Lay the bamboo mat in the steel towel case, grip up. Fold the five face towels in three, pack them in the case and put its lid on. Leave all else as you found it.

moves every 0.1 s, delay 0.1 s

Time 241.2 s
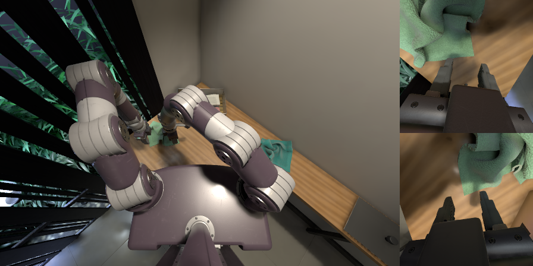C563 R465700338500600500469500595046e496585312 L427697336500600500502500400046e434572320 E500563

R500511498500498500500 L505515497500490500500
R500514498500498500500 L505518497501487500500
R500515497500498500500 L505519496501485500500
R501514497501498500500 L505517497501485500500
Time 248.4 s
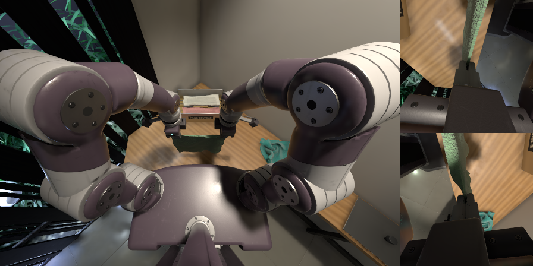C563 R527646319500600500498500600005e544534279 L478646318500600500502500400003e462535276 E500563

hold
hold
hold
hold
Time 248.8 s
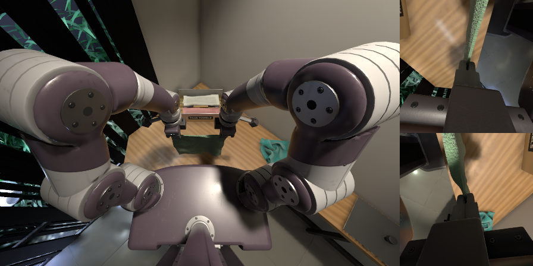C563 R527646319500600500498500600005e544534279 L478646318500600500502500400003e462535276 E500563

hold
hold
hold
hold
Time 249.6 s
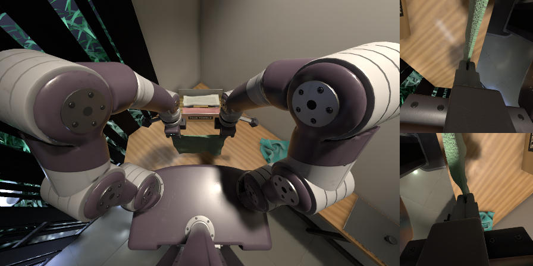C563 R527646319500600500498500600005e544534279 L478646318500600500502500400003e462535276 E500563

hold
hold
hold
hold
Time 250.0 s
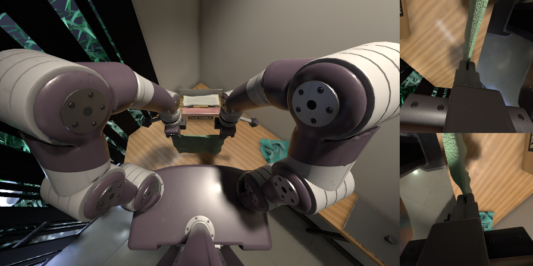C563 R527646319500600500498500600005e544534279 L478646318500600500502500400003e462535276 E500563

hold
hold
hold
hold
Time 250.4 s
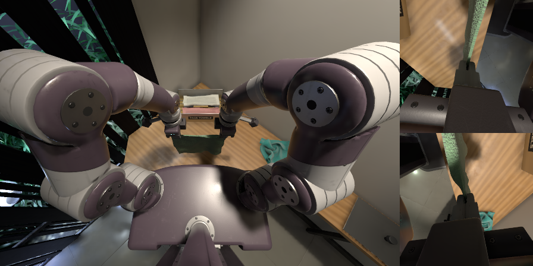C563 R527646319500600500498500600005e544534279 L478646318500600500502500400003e462535276 E500563

hold
hold
hold
hold
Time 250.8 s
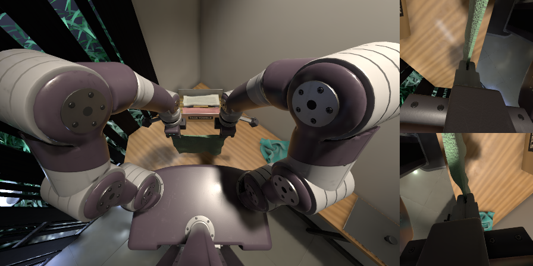C563 R527646319500600500498500600005e544534279 L478646318500600500502500400003e462535276 E500563

hold
hold
hold
R500503496 L499504495
R500508491 L499508491
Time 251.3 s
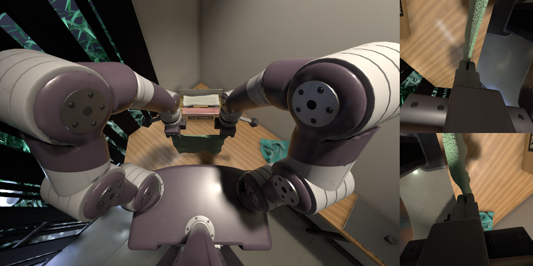C563 R527646319500600500498500600005e544534279 L478646318500600500502500400003e462535276 E500563

R500513489 L499513488
R500516489 L499517488
R500518493 L499519493
R500518499 L499519499500500500500
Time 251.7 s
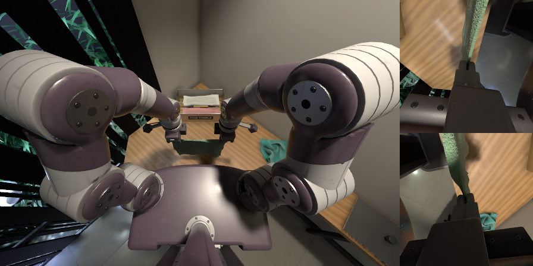C563 R527651315500600500498500600005e543535281 L478651314500600500502500400003e463536277 E500563

R500519507 L499519506
R500519512 L499519512
R500519515 L499519515
R501518516 L499519516
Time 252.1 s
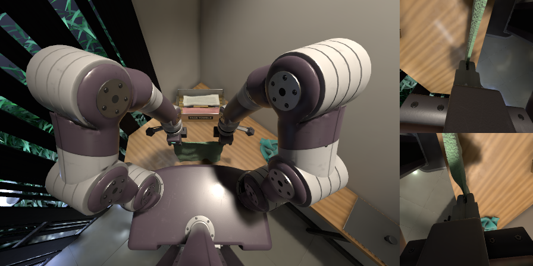C563 R527659317500600500498500600005e539539289 L478659315500600500502500400003e466540286 E500563

R501518517 L499519516
R500519518 L499519517
R500519519 L498520518
R500519520e496510514 L498520520e506516529
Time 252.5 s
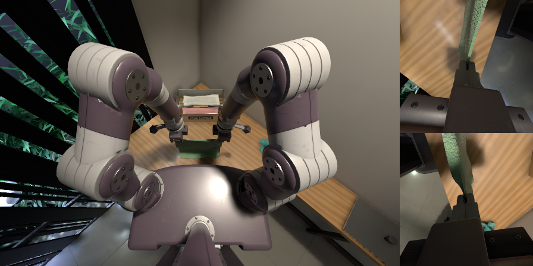C563 R527667323500600499498501600005e537545299 L478667322500600500502500400003e468546296 E500563

R500519521e496517526 L499519521e504509517
R501519522e495509519 L499519521e504518525
R501519522e497519525 L499519521
R500519522e497520523 L499520521
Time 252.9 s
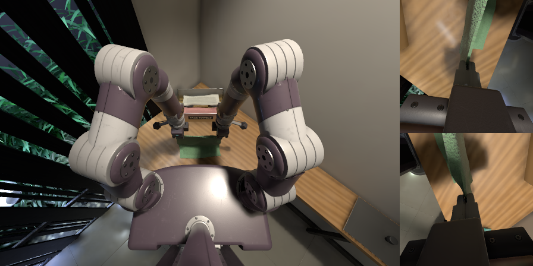C563 R527675332500600500498500600005e535552309 L477674331500600500502500400003e470552306 E500563

R500519523e498519522 L499519522
R500519522e498520520 L498520521
R500518521 L498519521
R500518521 L499519521
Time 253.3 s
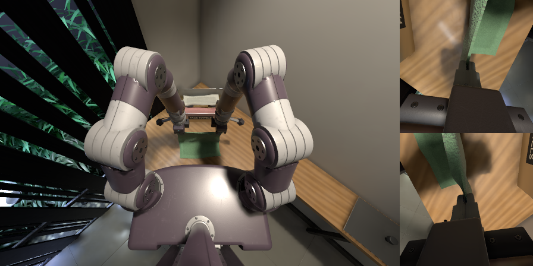C563 R527683341500600499498501600005e534560318 L477682340500600500502500400003e471560315 E500563

R500518522 L499519520
R501518521 L499519520
R501518521 L498518521
R500518521 L498518521
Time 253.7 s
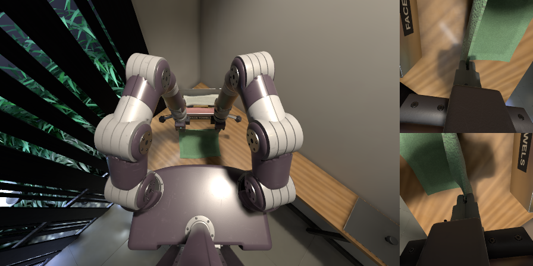C563 R527690350500600499498501600005e534568325 L477690348500600500502500400003e471568322 E500563

R500518521 L498518520
R500518521 L499519521
R500518522 L499519521
R500517521 L498518520
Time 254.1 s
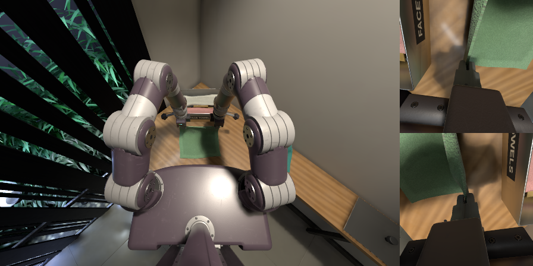C563 R526698358500600499498501600005e534577330 L477698357501600500502500400003e471577328 E500563

R500514517 L498514516
R500510512 L499510511
R500505506 L499506505
R500501502
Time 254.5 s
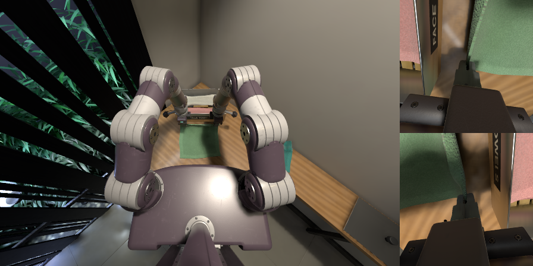C563 R526704365500600499498501600005e534585334 L477704364501600500502500400003e470585331 E500563

L498500500
hold
L499500499
R500499497 L499498495
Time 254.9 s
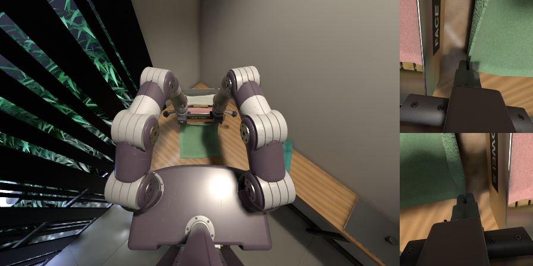C563 R526704366500600500498500600005e534585334 L477704365501600500502500400003e470585332 E500563

R500497493500499499500 L499496490500499501500
R500496489500498499500 L499494485500498501500
R500495486500498500500 L499495481500497500500
R500497484500498500500 L499496480500497500500
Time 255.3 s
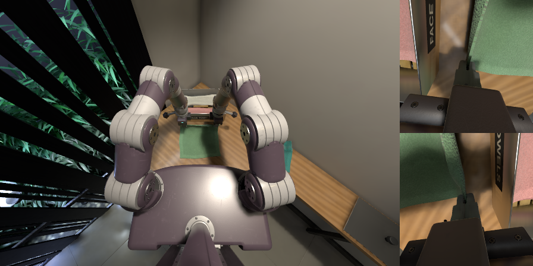C563 R526704364500600500496500600005e534584333 L477703362500600500503500400003e471583330 E500563

R500498484500498500500 L499498480
R500501484 L498500480
R499502483 L498502480
R499504482 L499504480
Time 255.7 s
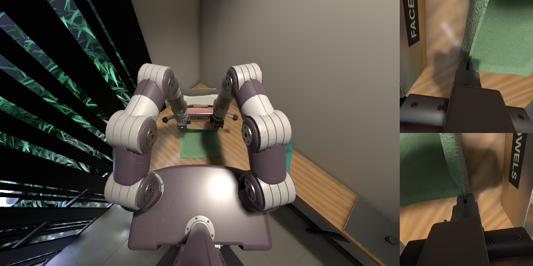C563 R526703358499600500494500600005e533581332 L477702354500600501506501400003e471579328 E500563

R500504483 L499505480
R500505484 L499506482
R500506485 L499507484
R500507487 L498508484
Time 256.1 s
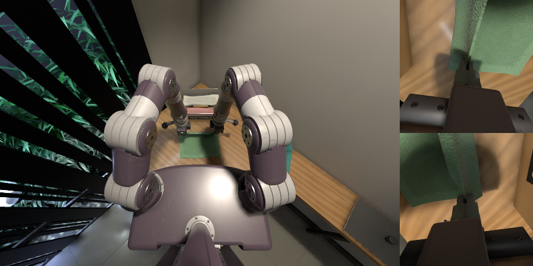C563 R527705351500600500494500600005e532581331 L477704347500600501506501400003e472579327 E500563

R500508488 L498509485
R499509489 L499511487
R500509489 L499512487
R500508492 L499510490
